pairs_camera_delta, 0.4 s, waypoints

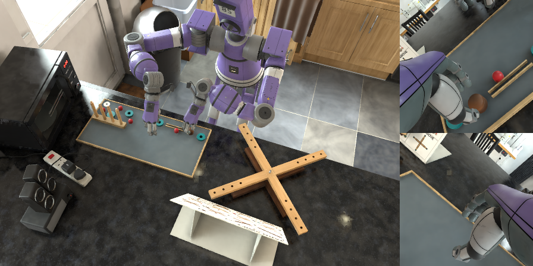R -201 -29 1488, 0 56 83, -18 81 -55, 55, tips 15 12 124, 24 82 126, 6 82 126, -10 40 66. L -46 -32 1580, -1 57 82, 49 -72 50, 42, tips 15 -19 124, 24 -75 125, 6 -76 125, -10 -40 66. Base. Camera 1345, 1 -57 -82

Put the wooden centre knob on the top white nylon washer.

R: position x=+0 y=+0 z=+0 rotation rx=-0.2 ry=+0.8 rz=-0.4 grip=-1 thumb thumb_x=+0 thumb_y=-1 thumb_z=+0 middle middle_x=+0 middle_y=+0 middle_z=+0 ring ring_x=+0 ring_y=+0 ring_z=+0 | L: position x=+0 y=+9 z=+12 grip=+1 thumb thumb_x=+0 thumb_y=+0 thumb_z=+0 index index_x=+0 index_y=-1 index_z=+1 middle middle_x=+0 middle_y=+0 middle_z=+0 ring ring_x=+0 ring_y=+0 ring_z=+0 | base forward=+0 left=+0 turn_left=+0.0
